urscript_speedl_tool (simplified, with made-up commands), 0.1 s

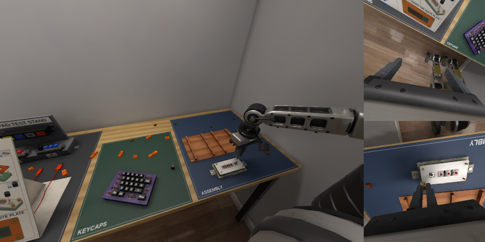R 252 431 352, 0 100 0, -92 0 -38, 11. L -398 223 -13, 0 100 0, 88 0 48, 110. Base. Head -29 36. Camera 1304, 0 58 81, 100 0 0

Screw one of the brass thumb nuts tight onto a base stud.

right: speedl(in_tool([0.012, 0.009, 0.010, 0.00, 0.00, 0.00]), a=5)
right: rq_move(239)
left: speedl(in_tool([0.000, 0.000, 0.000, 0.00, 0.00, 0.00]), a=5)
left: rq_move(0)
set_base([0.000, 0.000, 0.00])
set_head([0.00, 0.00])
